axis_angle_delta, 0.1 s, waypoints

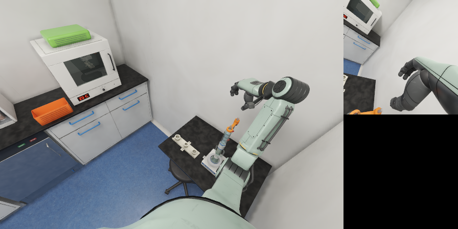R 720 -72 597, 31 3 -95, 75 60 26, 70, tips 19 11 149, 31 100 150, 8 100 150, -13 49 80. Base. Camera 104 31 1044, 64 27 -72, 39 -92 0

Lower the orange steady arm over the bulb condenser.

done
